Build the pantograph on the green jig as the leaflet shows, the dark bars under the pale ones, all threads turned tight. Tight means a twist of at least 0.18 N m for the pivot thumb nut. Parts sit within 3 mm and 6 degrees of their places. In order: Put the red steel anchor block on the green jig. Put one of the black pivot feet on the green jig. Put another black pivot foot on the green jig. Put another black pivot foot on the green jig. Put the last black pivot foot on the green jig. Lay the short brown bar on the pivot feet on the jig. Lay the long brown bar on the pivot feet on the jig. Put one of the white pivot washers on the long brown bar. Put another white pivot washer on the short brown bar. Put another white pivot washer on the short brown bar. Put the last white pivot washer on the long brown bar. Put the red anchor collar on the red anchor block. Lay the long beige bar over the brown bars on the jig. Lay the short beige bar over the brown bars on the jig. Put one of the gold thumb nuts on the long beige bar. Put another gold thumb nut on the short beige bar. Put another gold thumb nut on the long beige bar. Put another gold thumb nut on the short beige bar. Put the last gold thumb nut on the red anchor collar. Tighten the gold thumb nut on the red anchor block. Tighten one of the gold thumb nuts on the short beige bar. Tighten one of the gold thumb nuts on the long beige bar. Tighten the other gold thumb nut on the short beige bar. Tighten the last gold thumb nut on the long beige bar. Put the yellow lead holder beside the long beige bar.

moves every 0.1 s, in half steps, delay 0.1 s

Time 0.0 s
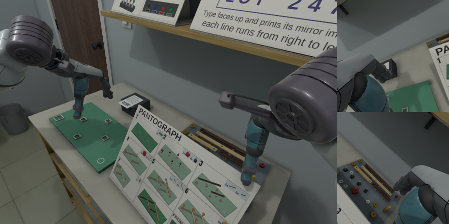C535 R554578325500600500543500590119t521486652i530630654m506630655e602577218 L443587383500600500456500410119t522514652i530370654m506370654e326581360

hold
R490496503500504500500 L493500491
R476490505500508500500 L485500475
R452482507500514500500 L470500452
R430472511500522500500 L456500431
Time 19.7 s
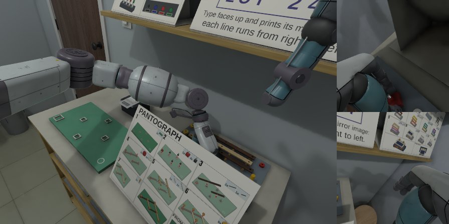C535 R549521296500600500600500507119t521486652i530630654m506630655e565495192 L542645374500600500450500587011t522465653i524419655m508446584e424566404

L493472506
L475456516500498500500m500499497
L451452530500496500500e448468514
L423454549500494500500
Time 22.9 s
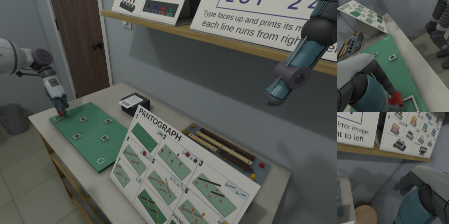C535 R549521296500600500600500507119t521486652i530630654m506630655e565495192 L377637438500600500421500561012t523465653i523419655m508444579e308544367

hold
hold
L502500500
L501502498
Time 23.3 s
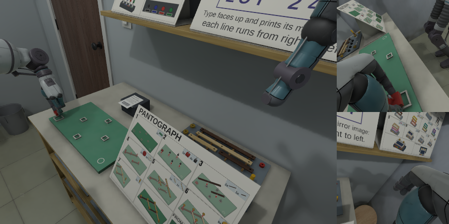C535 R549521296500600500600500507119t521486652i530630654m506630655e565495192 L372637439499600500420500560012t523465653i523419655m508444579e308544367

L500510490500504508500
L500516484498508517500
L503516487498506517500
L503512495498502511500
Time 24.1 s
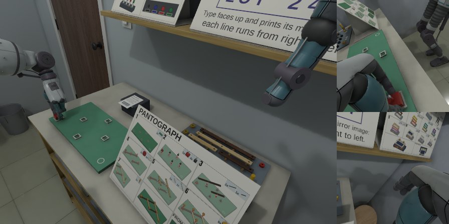C535 R549521296500600499600500507119t521486652i530630654m506630655e565495192 L372641437489599499423492563012t522465653i523419655m508444579e310543369

L506502501501500494500
L500502500501500487500
L494504499502500481500
L494504499501500479500
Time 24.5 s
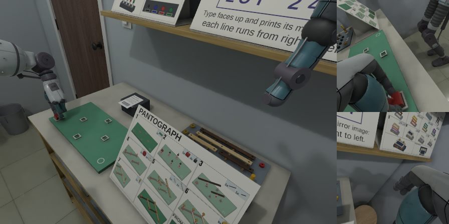C535 R549521296500600500600500507119t521486652i530630654m506630655e565495192 L373642437493600499423495563012t523465653i523419655m508444579e309543369

L494506499501500485500
L496504501
L498502500500500498500
L500502500t499491498
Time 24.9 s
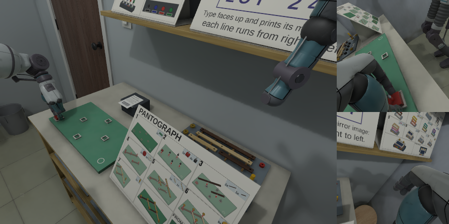C535 R549521296500600500600500507119t521486652i530630654m506630655e565495192 L372643437503600500422502563012t523465653i523419655m508444579e308544367

hold
hold
Lt500495499i501505499
Lt501500500i500501500
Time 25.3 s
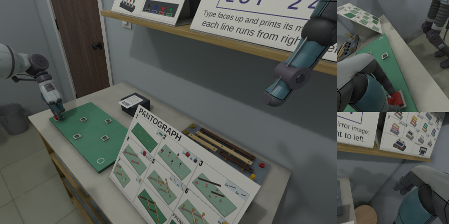C535 R549521296500600500600500507119t521486652i530630654m506630655e565495192 L372643437503600500422502563012t522465653i523419655m508444579e308544367

Lt500501500i500499500
Lt500501500
Lt500501500i500499500
Lt500501500i500499500
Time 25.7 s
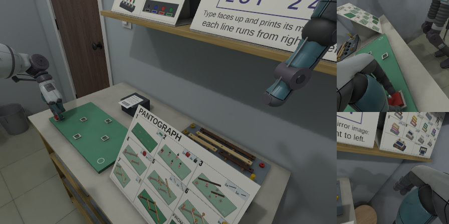C535 R549521296500600500600500507119t521486652i530630654m506630655e565495192 L372643437503600500422502563015t523466653i523417655m508444579e308544367

Lt500505500i499495500m500500501
Lt500510500i499491499m500501506
Lt499511500i499492499m500500507
Lt499504500i500497500m500500507
Lt499499500m500500507
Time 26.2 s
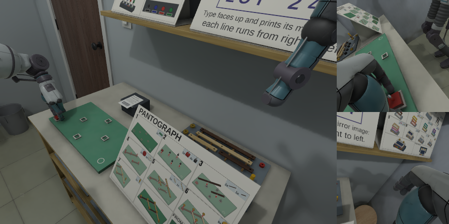C535 R549521296500600500600500507119t521486652i530630654m506630655e565495192 L372643437503600500422502563027t522475653i522409654m508445584e308544367

Lm500501506
L500490500
L504472499m500500502
L520454499e495502495
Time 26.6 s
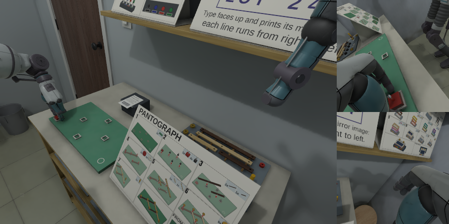C535 R549521296500600500600500507119t521486652i530630654m506630655e565495192 L372642437503600500422502563026t521474653i522409655m508446591e308544367

L549444499500502500500
L583446497500504500500m500500501
L611458493499504502500
L629470489499504502500
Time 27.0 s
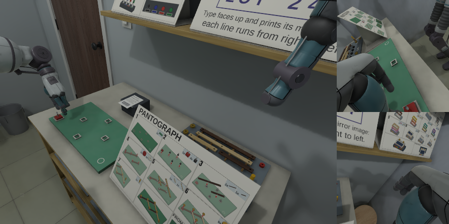C535 R549521296500600500600500507119t521486652i530630654m506630655e565495192 L381632436503600500423502564026t521474653i522409655m509446592e308544367

L632480484500506500500
L632486478500506498500
L631490474500506500500
L631494470502506500500
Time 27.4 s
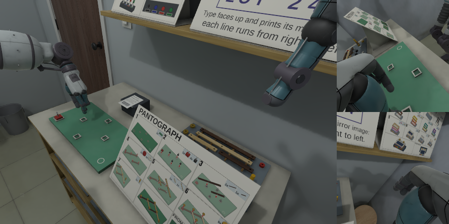C535 R549521296500600499600500507119t521486652i530630654m506630655e565495192 L408627433502600499426502567026t521474653i522409655m509446593e317545376

L629498464502506500500
L628500460500506498500
L627500456500508498500
L627500454500508498500
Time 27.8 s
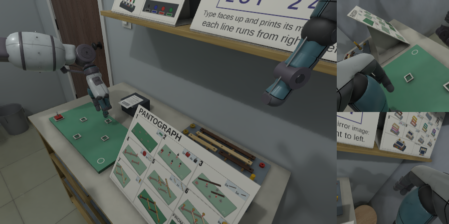C535 R549521296500600499600500507119t521486652i530630654m506630655e565495192 L434626426501600500429501570026t521474653i522409655m509446593e329548386

L627502452500506500500
L626504450500506500500
L626506448502506500500e586514542
L626506448501506498500e591512539
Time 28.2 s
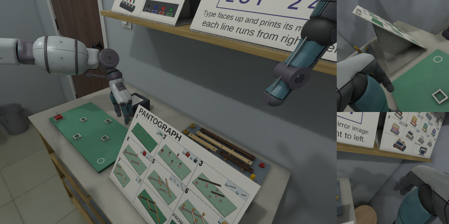C535 R549521296500600499600500507119t521486652i530630654m506630655e565495192 L461627416500600499432501574026t521474653i522409655m509446593e345552396

L626504450501506498500e599510537
L624508451500506500500e600512532
L624510451e607514529
L625512453500504498500e612514523
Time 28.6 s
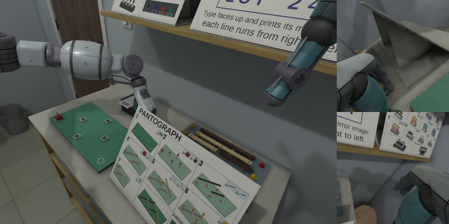C535 R549521296500600499600500507119t521486652i530630654m506630655e565495192 L483628406500600500435500576026t521474653i522409655m509446593e366554404

L627512452500504498500
L627512454501504498500
L628514458
L625514463501502498500e617512500
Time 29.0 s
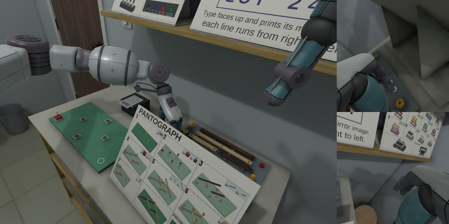C535 R549521296500600499600500507119t521486652i530630654m506630655e565495192 L513630395500600500438500579026t521474653i522409655m509446593e390558408

L620514468e616508494
L601512475
L574510483
L543506492
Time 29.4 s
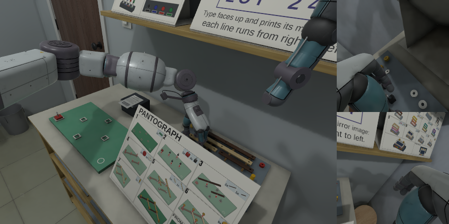C535 R549521296500600499600500507119t521486652i530630654m506630655e565495192 L537633388500600500439500579026t521474653i522409655m509446593e414560407

hold
L502500501
L499500502500500500500
hold
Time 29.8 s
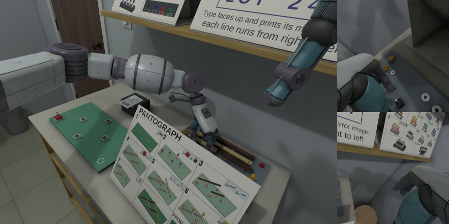C535 R549521296500600499600500507119t521486652i530630654m506630655e565495192 L543634387500600500439500579026t521474653i522409655m509446593e420561406

hold
L507512494500498500500t500496500i500505500
L512526491500496500500t500495500i500506500
L512536489500496500500t500495500i500505500
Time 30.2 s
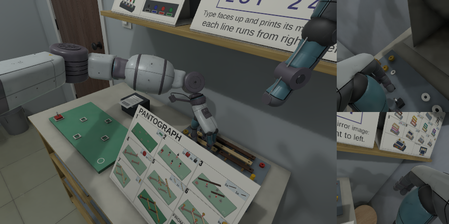C535 R549521296500600500600500507119t521486652i530630654m506630655e565495192 L543634387500600500439500579025t521474653i522410655m509446593e420562406

L510536491t500494499i501507499m500500499e507510496
L507532494t500499500i500501500m500499500e510506498
L503528497500498500500
L500522500t500501500m500500501
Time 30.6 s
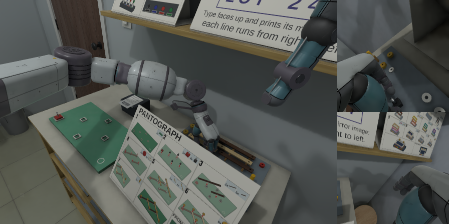C535 R549521296500600500600500507119t521486652i530630654m506630655e565495192 L545642385500600500437500578015t522467653i523417655m509446592e423564405

L500514502
hold
L500504500
hold
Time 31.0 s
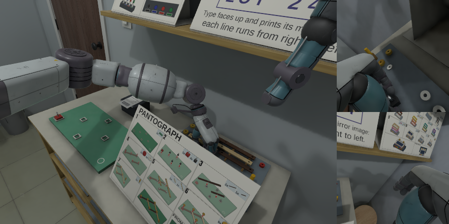C535 R549521296500600500600500507119t521486652i530630654m506630655e565495192 L545645385500600500436500577017t522468653i523415655m509446593e423566405

hold
L500502500t500499500i500503500
L500502500502500500500t500496500i501506500
Li501506500
L499502502t500496500i501507499
Lt500497500i501506500
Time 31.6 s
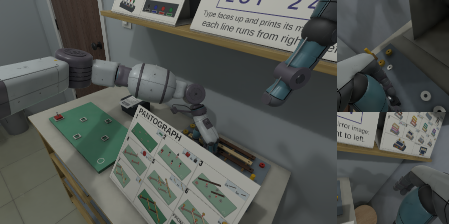C535 R549521296500600500600500507119t521486652i530630654m506630655e565495192 L546645385501600500436500577012t522465653i523420655m509446593e423566405

Lt500497500i501505500
Lt499497500i500505500
Lt499496500i500506500
Lt500499500i500503499m500500499
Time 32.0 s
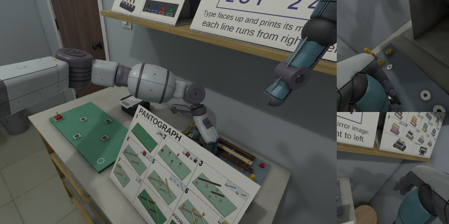C535 R549521296500600500600500507119t521486652i530630654m506630655e565495192 L545645385500600500436500577006t521462653i524425655m509446593e423566405

Lt501496499i501506498m500500498
Lt502492498i502509497m500501496
Lt502491497m500501496
Lt501490497i501510497m500500496
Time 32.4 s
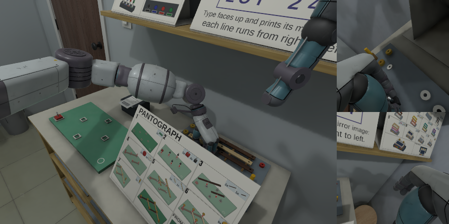C535 R549521296500600500600500507119t521486652i530630654m506630655e565495192 L545645385500600500436500577004t521461653i524427655m509446591e423566405

Li501510497m500500496
L500498500m500500496
L500484500t502491498m500500496
L496466501
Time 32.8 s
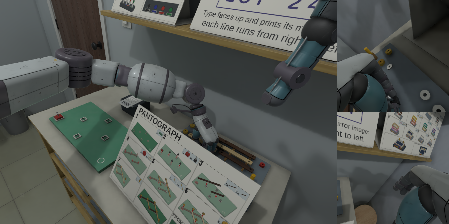C535 R549521296500600500600500507119t521486652i530630654m506630655e565495192 L545645385500600500436500577003t521461653i524427655m509446586e423566405

L479446505m500500496
L455438508e449468512
L424442518e419466515
L397456524498498500500m500499498e396472514
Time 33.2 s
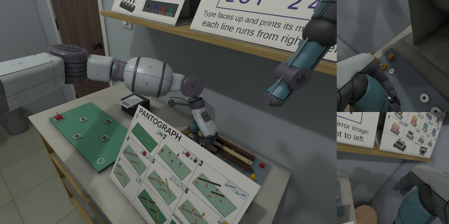C535 R549521296500600500600500507119t521486652i530630654m506630655e565495192 L541635386501600501436500577004t521461653i524427655m509446581e417562406

L382472529e383482509
L379478534498498500500e379488501
L379486538498498500500e380486495
L378494540499498502500
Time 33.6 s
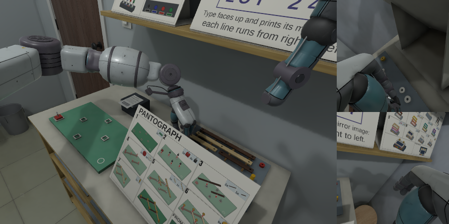C535 R549521296500600500600500507119t521486652i530630654m506630655e565495192 L519628392501600501435500576004t521461653i524427655m509445579e394557408

L379500544499498502500
L380504548499498502500
L382506550
L383506554499498502500
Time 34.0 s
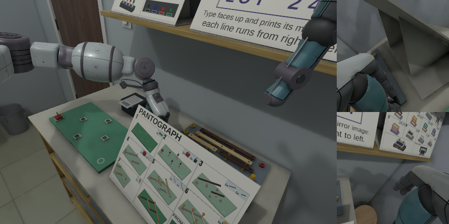C535 R549521296500600500600500507119t521486652i530630654m506630655e565495192 L494627401501600501434500575004t521461653i524427655m509445579e370555405

L384510556t503490498m500499499
L385512555499498502500
L387512555
L385514555499498502500
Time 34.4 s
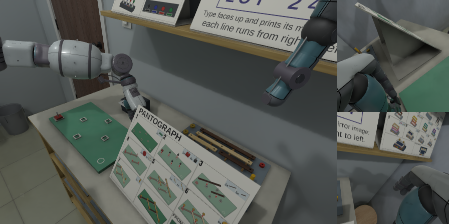C535 R549521296500600500600500507119t521486652i530630654m506630655e565495192 L470629412501600500433500574004t521461653i524427655m509444579e352554399

L385516555500498500500
L385516553500498500500
L385516551500498502500
L384516547
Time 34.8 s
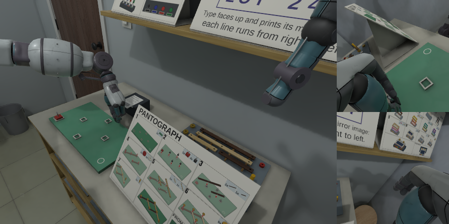C535 R549521296500600500600500507119t521486652i530630654m506630655e565495192 L446632423501600500432501573004t521461653i524427655m509444578e338551392

Re500500500 L383516543500498502500e449492467
L381516538
L386514530
L392514523499498502500
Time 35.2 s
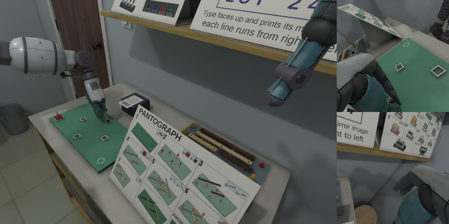C535 R549521296500600500600500507119t521486652i530630654m506630655e565496192 L422635433501600500431501572004t521461653i524427655m509444578e327548385

L419510515
L445508509
L474504504
L492502502
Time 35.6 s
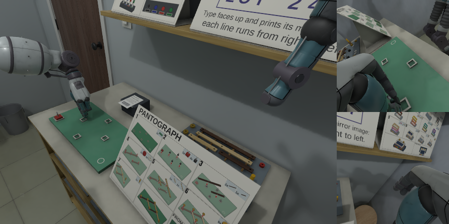C535 R549521296500600500600500507119t521486652i530630654m506630655e565495192 L404638436501600499430501572005t521461653i524427655m509444578e321546380

hold
hold
L503508495501496514500
L504518491500494527500
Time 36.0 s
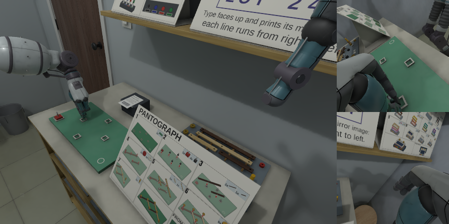C535 R549521296500600500600500507119t521486652i530630654m506630655e565495192 L403638436500600499430501572005t521461653i524427655m509444578e321546380

L506518492500496527500
L505512497500498516500
L504508499
L502504500
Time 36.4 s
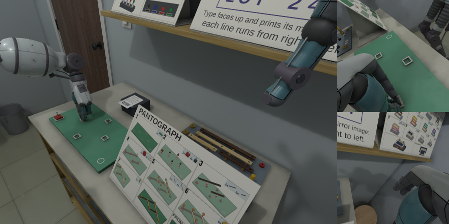C535 R549521296500600499600500507119t521486652i530630654m506630655e565495192 L403641435486599499429490570004t521461653i524427655m509444578e324546382

L504502499
L506502501
L504502501501500494500
L498502500501500485500
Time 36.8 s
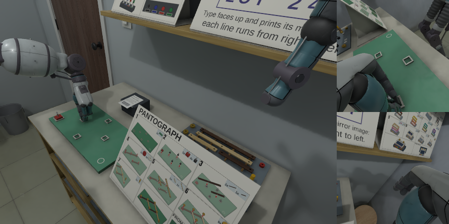C535 R549521296500600500600500507119t521486652i530630654m506630655e565495192 L404642435484599499429489570004t521461653i524427655m509444578e325547383

L494502499501500477500
L492504500502500473500
L492504500502500481500
L496504499500500492500e490506492
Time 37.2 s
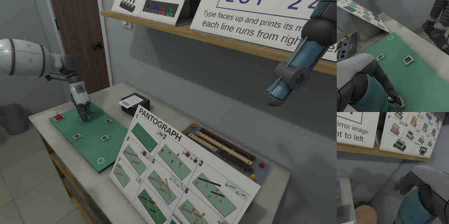C535 R549521296500600500600500507119t521486652i530630654m506630655e565495192 L404642435498600500428498570005t522461653i524428655m509444578e321546380

L500504500
hold
hold
hold
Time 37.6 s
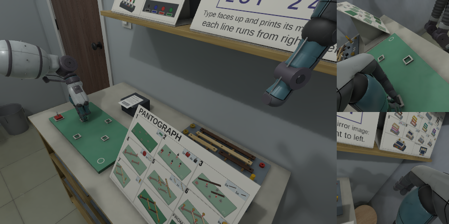C535 R549521296500600500600500507119t521486652i530630654m506630655e565495192 L404643435501600500428501570005t522461653i524428655m509444578e320547379

Lt501495499i500504499
L500502500t501500500i500501500
Lt500501500i500499500
hold
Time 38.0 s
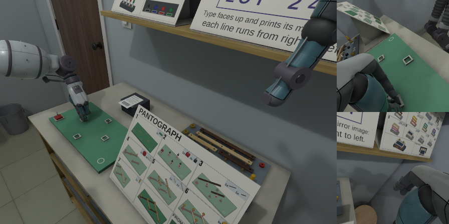C535 R549521296500600500600500507119t521486652i530630654m506630655e565495192 L403643435501600500428501570006t522462653i524427655m509444578e320546379

Lt500501500i500499500
Lt500501500i500499500
Lt500505500i499494500m500500501
Lt500509499i498488499m500500502
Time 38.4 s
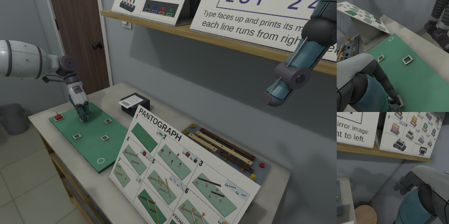C535 R549521296500600500600500507119t521486652i530630654m506630655e565495192 L403643435501600500428501570008t522463653i524426655m509444578e320546379

Lt500507500i498488499m500502509
Lt500502500i499495500m500501506
Lt500498500i500501500m500501509
Lt500497500m500500503
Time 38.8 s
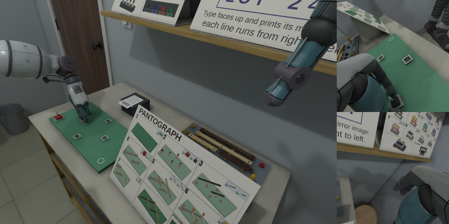C535 R549521296500600500600500507119t521486652i530630654m506630655e565495192 L403643435501600500428501570021t521471653i522414654m509446585e320547379

Lm500500503
Lm500500503
L500490500
L502472501m500500503
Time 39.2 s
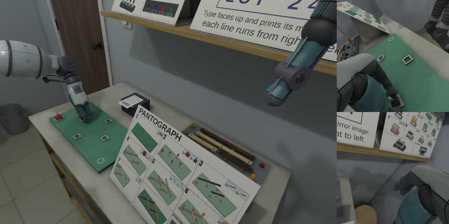C535 R549521296500600500600500507119t521486652i530630654m506630655e565495192 L403643435501600500428501570016t522468653i523416654m509446591e320547379

L515452503
L538438504
L568438503
L600450497
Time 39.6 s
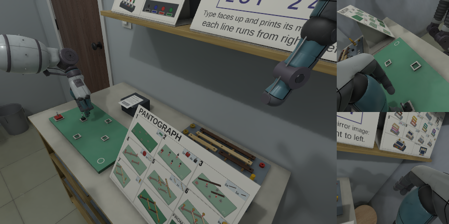C535 R549521296500600500600500507119t521486652i530630654m506630655e565495192 L408632435502600500428501570017t522468653i523416654m509446593e320546379

L622468486500502500500
L630480476
L627490464500502500500
L625494457500502500500
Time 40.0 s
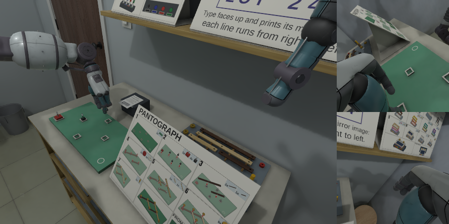C535 R549521296500600499600500507119t521486652i530630654m506630655e565495192 L433626432501600500429501570017t521468653i523416654m509446593e329548387

L624498449
L623500447
L622504443500502500500
L622506443e576510536
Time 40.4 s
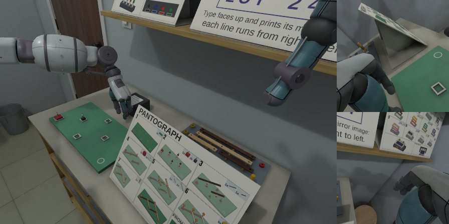C535 R549521296500600499600500507119t521486652i530630654m506630655e565495192 L458626422500600500430500571017t521468653i523416654m509446593e343551395

L622508441e579510533
L620506442501502498500e585508532
L617510438
L619508440
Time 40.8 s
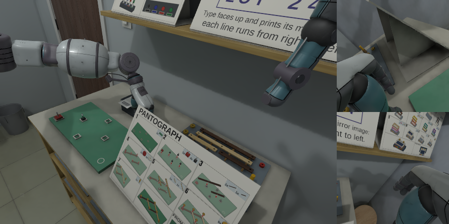C535 R549521296500600499600500507119t521486652i530630654m506630655e565495192 L483627409500600500431500572017t521468653i523416654m509446593e360554402

L619510440
L619512440e605512519
L620510442e606508515
L620510442501502498500e611508509
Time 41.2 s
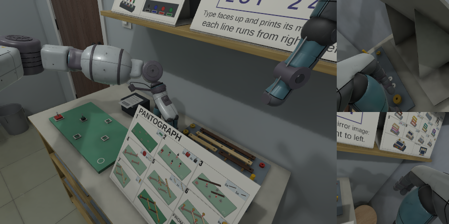C535 R549521296500600499600500507119t521486652i530630654m506630655e565495192 L508629397500600500431500572017t521468653i523416654m509446593e381557407

L620512442e616512504
L623512445e616512498
L620514450500500498500e615514492
L615514457e612514487
